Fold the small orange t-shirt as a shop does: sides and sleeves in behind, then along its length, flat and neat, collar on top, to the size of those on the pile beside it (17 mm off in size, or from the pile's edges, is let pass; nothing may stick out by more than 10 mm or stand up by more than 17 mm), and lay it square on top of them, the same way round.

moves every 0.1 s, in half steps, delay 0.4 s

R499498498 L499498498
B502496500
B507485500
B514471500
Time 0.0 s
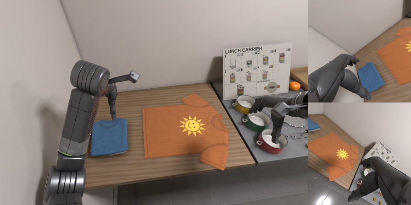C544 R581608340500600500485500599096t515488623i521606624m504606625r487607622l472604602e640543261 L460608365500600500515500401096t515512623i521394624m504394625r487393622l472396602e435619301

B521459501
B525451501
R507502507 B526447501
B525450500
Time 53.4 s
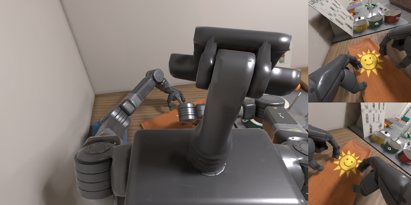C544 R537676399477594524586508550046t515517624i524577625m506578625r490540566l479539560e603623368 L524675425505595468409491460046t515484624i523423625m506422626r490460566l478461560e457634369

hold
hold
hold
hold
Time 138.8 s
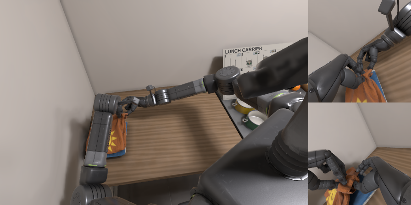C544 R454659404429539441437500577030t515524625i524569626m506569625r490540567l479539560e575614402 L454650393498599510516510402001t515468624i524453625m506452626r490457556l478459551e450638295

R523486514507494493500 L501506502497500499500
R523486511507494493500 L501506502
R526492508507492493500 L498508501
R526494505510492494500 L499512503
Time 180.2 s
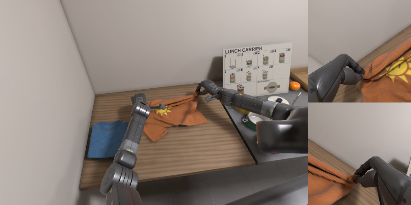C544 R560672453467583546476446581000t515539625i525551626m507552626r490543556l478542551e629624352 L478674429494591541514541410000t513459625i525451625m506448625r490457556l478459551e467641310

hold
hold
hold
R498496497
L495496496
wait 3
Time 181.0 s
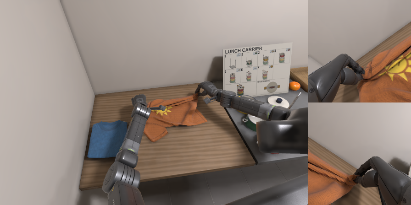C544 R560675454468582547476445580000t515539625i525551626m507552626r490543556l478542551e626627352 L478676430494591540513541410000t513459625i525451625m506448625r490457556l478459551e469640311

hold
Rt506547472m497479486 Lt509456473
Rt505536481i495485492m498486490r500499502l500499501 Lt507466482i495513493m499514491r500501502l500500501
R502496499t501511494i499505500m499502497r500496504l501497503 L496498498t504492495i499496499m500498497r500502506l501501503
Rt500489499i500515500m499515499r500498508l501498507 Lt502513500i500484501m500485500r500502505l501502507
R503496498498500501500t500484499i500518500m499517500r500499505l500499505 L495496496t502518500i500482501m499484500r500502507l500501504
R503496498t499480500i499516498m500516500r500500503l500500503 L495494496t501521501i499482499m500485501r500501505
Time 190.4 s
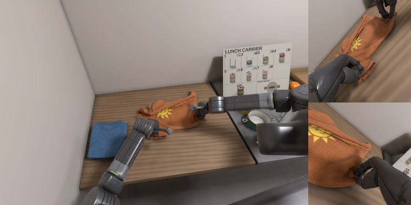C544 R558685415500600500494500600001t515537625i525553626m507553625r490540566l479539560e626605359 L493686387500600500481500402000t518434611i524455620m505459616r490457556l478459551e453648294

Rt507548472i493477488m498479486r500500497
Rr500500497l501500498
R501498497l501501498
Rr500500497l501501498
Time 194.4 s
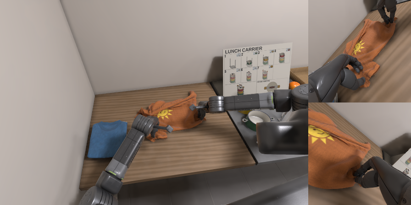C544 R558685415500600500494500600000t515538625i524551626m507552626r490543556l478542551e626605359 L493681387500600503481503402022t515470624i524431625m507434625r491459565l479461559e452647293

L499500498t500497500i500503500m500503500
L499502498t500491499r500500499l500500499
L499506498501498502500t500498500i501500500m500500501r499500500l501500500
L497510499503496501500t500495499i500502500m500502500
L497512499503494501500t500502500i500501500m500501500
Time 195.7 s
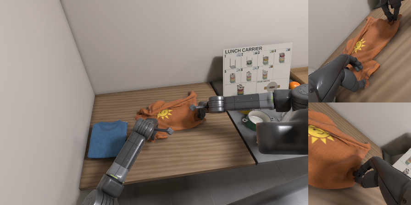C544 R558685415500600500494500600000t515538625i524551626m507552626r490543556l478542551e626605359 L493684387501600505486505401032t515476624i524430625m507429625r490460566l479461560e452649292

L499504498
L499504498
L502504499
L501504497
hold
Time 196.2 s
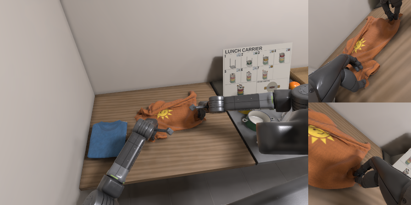C544 R558685415500600500494500600000t515538625i524551626m507552626r490543556l478542551e626605359 L493684387501600505487505401032t515477624i524430625m507429625r490460566l479461560e453649291

L499504498
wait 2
Li500501500m500501500
Lt500496500i500504500m500505500
hold
Li500504500m500505500
Lt500496500i500505500m500505500
Lm500505500
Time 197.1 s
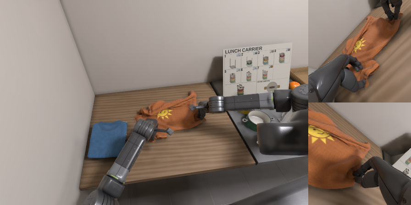C544 R558685415500600500494500600000t515538625i524551626m507552626r490543556l478542551e626605359 L493685387501600505486505401032t515477624i524430625m507430625r490460566l479461560e453649291

Lt501496500i500505500m500505500
Lt501496500i500505500m500505500
Li500505500m500505500
Lt500496500i500506500m500505500
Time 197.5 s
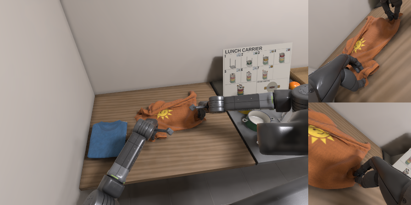C544 R558685415500600500494500600000t515538625i524551626m507552626r490543556l478542551e626605359 L493685387501600505487505401024t514474624i524435625m507436625r490460566l479461560e453649292

Lt500496500i500506500m500505500
Lt500496500i500506500m500505500
Lt500496501i499506500m500506500
Lt500496500i499507499m500506500
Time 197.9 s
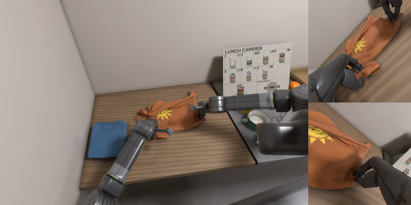C544 R558685415500600500494500600000t515538625i524551626m507552626r490543556l478542551e626605359 L493685387501600505486505401014t515470624i524440626m507441625r490460566l479461560e453649291

Lt500494500i500507498m499506499
Lt500493499m499505499
Lt500496499i500502499m499502499
Lt501490497i498504499m500506498r500500499l500500499
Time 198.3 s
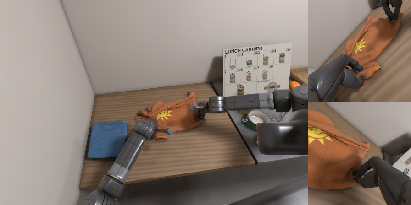C544 R558685415500600500494500600000t515538625i524551626m507552626r490543556l478542551e626605359 L493685387501600506486506401005t515467624i524446626m507447626r490460566l479461560e453649291

Lt502482494i497508497m499509495r500500497l500500498
Lt503476491i496511496m499512494l501500497
Lt503477491r500500497
Lt503476491m498512494r500500497l501499497
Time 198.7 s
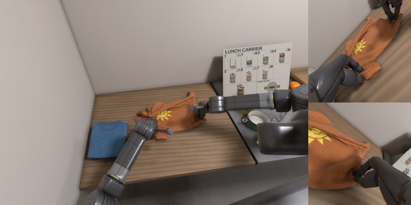C544 R558685415500600500494500600000t515538625i524551626m507552626r490543556l478542551e626605359 L493685387501600506486506401000t514465625i525451625m506449626r490460566l479461560e453649291

Li496510496
Lr500500497l500500498
Lr500499497l500500498
Ll500500498
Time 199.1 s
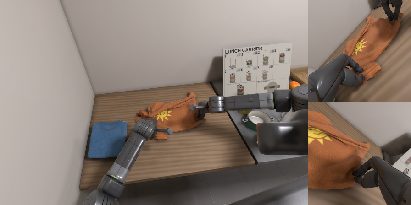C544 R558685415500600500494500600000t515538625i524551626m507552626r490543556l478542551e626605359 L493685387501600506486506401000t515465625i525452625m509450626r490460563l479461557e453649291

Lr500499497l500499498
Ll500499498
Lr500499498
Ll500499499
Lr500499499l500499499
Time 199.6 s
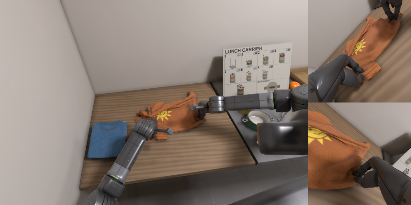C544 R558685415500600500494500600000t515538625i524551626m507552626r490543556l478542551e626605359 L493685387501600506486506401000t514465625i525452625m507451626r490459559l479460553e453649291

Lr500499499
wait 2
R499492498502500499500 L498494497500498500500
R499484498504498500500 L499482498
R499476498 L498470501503498501500
R500472500506498501500 L499458503
R500468500507496500500 L501454502504498500500
R500466500507496500500 L501450502
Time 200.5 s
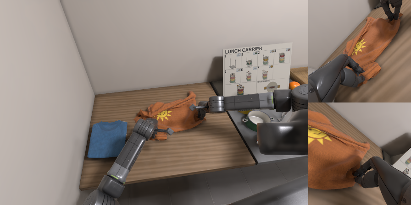C544 R558684415500600500494500600000t515538625i524551626m507552626r490543556l478542551e626605359 L493685387501600506487506401000t514465625i525452625m507451626r490457556l478459551e453649291

R500464500507496500500 L501448502504498500500
R500460500509496499500 L501442502506498499500
R501456502510496501500 L503440501506498499500
R500452500510496501500e512478497 L503436501506498499500
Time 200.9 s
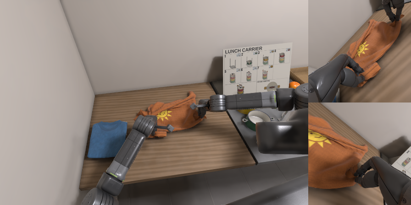C544 R558681415499600503493497600000t515538625i524551626m507552626r490543556l478542551e628603358 L492679388500600507488507401000t514465625i525452625m507451626r490457556l478459551e452648293

R501450502510494501500e514476496 L504430500506498499500
R501448502510494501500e516474495 L504428500507498500500
R501444502510494501500 L506424499509498499500
R501440502511494503500 L508424497509498499500
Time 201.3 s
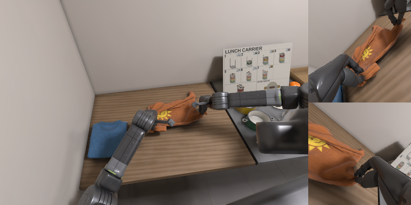C544 R558673416499600509490491599000t515538625i524551626m507552626r490543556l478542551e631600358 L493668389501599511489511401000t514465625i525452625m507451626r490457556l478459551e451646294

R505436504513492502500i492476488 L512420493511498498500
R509432506513492502500 L515418491511498498500
R511428507513492502500 L520414487511498498500
R517424508511492503500t507548472m497478486e530470484 L527412486512500500500
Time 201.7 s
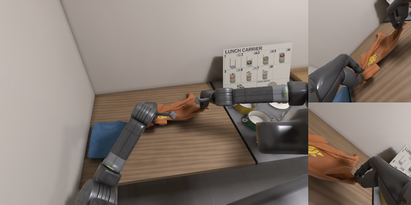C544 R559663417498599515486484598000t515538625i524551626m507552626r490543556l478542551e634596357 L494655389501599515491515402000t514465625i525452625m507451626r490457556l478459551e451642298

R520420509511492503500e531468481 L531410481513500499500e505470527
R522420510513492502500e530468479 L536412478513500499500
R522416510514492503500 L539410476515500498500e513468529
R524420509514492503500 L541414472515500498500e521474534
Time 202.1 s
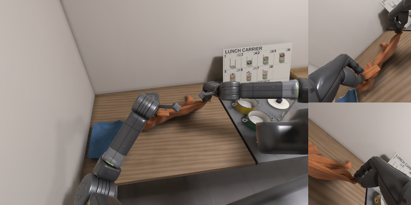C544 R560651418496597523482476595000t514539625i524547625m507552626r490543556l478542551e639592354 L497640388502598522492522403000t514465625i525452625m507451626r490457556l478459551e451638302

R523424507512492504500 L543420471513500499500e523476537
R520416509512490504500 L546412472515498498500e526464538
R518424506511490503500 L547420469513498499500
R514428500511492503500e521480480 L547426466513498499500e519452535
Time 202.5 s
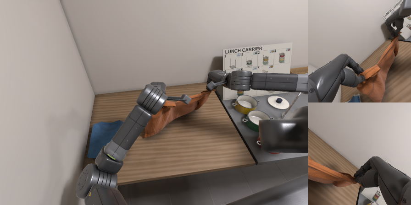C544 R563638421493595530478469593000t514539625i524547625m506552626r490543556l478542551e645586350 L503625386502595530492530405000t514465625i525452625m507451626r490457556l478459551e453632307

R511430498512492504500 L549426465513500499500e507432534
R510434496512492504500 L551430464513500499500m498512493e497416530
R509436495511490503500 L553432460513500499500e501408528
R509438495511490503500 L556436458513498499500e507404526
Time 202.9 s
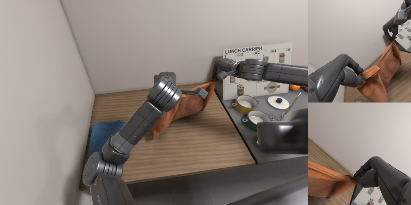C544 R568622423488592537472461588000t514539625i524547625m506552626r490543556l478542551e651583346 L513607381503592540494540409000t514465625i525452625m507451626r490457556l478459551e457627314

R507442493509492504500 L558440457512498500500e515400524
R506446491509492504500 L560442453512498500500e520396521
R506446491509492504500 L560444453511498498500e527396516
R505450490509492504500 L559448452511498498500e532394511
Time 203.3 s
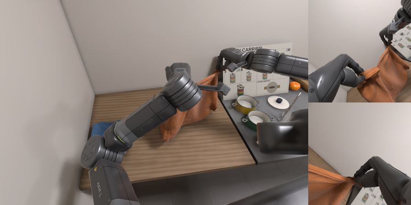C544 R570609423484589543469454583000t514539625i524547625m506552626r490543556l478542551e654580343 L523594375503588548494548412000t514465625i525452625m507451626r490457556l478459551e458612320

R505452490508492505500 L558452453511498498500e535392504
R504456488507492503500 L558454453509498499500e539396499
R505460490507492503500 L556460454509498499500e544396492
R503462489507492503500 L553462456509498499500e542398484
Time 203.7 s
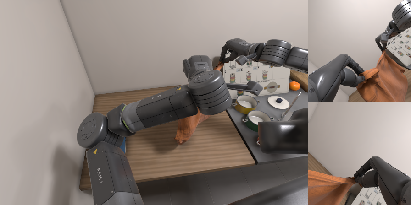C544 R572599423479585548465448578000t514539625i524547625m506552626r490543556l478542551e657579339 L534583367502584555495555416000t514465625i525452625m507451626r490457556l478459551e462593324

R503466489507494503500 L549466458509500499500e542410481
R503466489507494503500 L547468459507500500500e544420480
R500470488 L542472462506500499500e546432479
R501474490504496502500 L538474467506498499500e541434475
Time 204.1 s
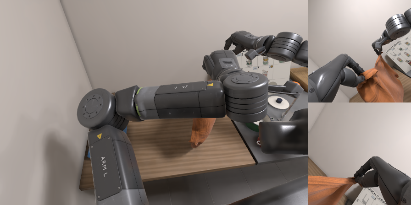C544 R573590421474582550462443573000t514539625i524547625m506552626r490543556l478542551e660578337 L546575359502580560497560420000t514465625i525452625m507451626r490457556l478459551e469573324

R499478491504496502500 L533478470e537440472
R500482493504496502500 L526482474504500500500e530446472
L516488483e519466481
R498494497 L506494491
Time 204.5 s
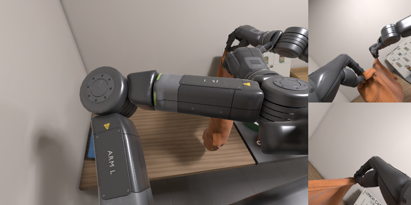C544 R573584420471580552461440570000t514539625i524547625m506552626r490543556l478542551e661577335 L555569352502577564498564423000t514464625i525452625m507451626r490457556l478459551e477557320

hold
L497498499500500500500
hold
hold
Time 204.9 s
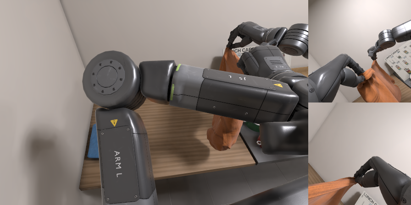C544 R574581418469579553460438568000t514539625i524547624m506552626r490543556l478542551e662577334 L561566348501575566498566425000t514464625i525452625m507451626r490457556l478459551e482547315

hold
L497498495
hold
hold
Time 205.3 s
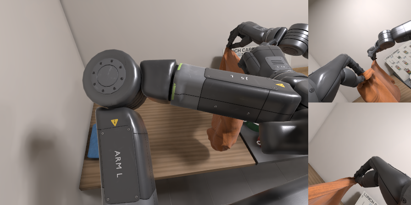C544 R574581419469579553460438568000t514539625i524547624m506552626r490543556l478542551e662577334 L561566348501575566498566425000t514464625i525452625m507451626r490457556l478459551e483546315

hold
hold
hold
hold
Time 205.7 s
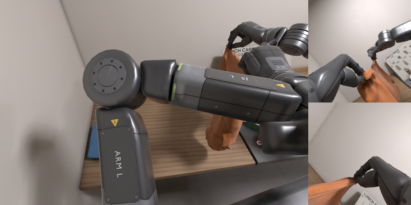C544 R574581418469579553460438568000t514539625i524547624m506552626r490543556l478542551e662577334 L561566348501575566498566425000t514464625i525452625m507451626r490457556l478459551e483546315

hold
hold
hold
hold
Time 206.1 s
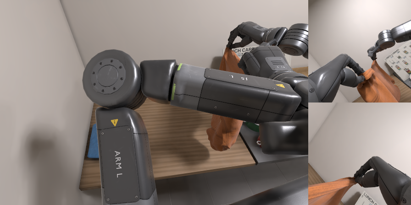C544 R574581418469579553460438568000t514539625i524547624m506552626r490543556l478542551e662577334 L561566348501575566498566425000t514464625i525452625m507451626r490457556l478459551e483546315

hold
hold
hold
hold
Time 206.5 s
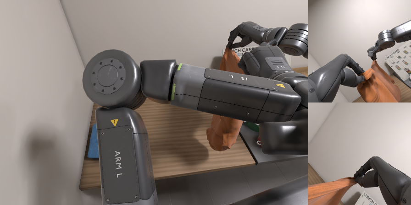C544 R574581418469579553460438568000t514539625i524547624m506552626r490543556l478542551e662577334 L561566348501575566498566425000t514464625i525452625m507451626r490457556l478459551e483546315

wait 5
R500496496 L489498502500496500500e499492494
R501492494 L481498507500494500500e493486488
R502488492 L472498512500490500500e487476480
R504486491 L467498516499488498500e484472474
R504486488 L460498520499484498500e484468470
R506484487 L455500523499484498500e483468468
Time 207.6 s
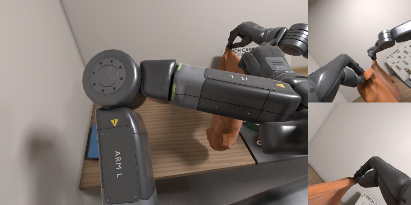C544 R574581418469579553460438568000t514539625i524547624m506552626r490543556l478542551e662577334 L561566348501575566499566425000t514464625i525452625m507451626r490457556l478459551e482546315

R506482487 L450500526500480500500e484468467
R508482486 L449500527500480500500e486468466
R507482484 L445500529498478501500e490472469
R508480483 L442498531498478501500e488480477
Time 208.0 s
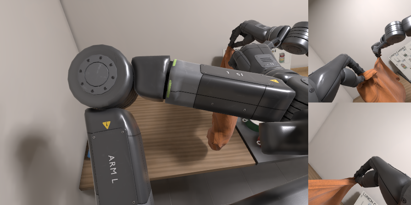C544 R575579417469579553460438568000t514539625i524547624m506552626r490543556l478542551e663577333 L555566351496575566505566425000t514464625i525452625m507451626r490457556l478459551e479541310

R509478485 L442500531499478498500e492482476
R509480485 L442500531499478498500e494484478
R508482486 L443500530500478500500e494490487
R507480484 L445498529500478500500e494500499
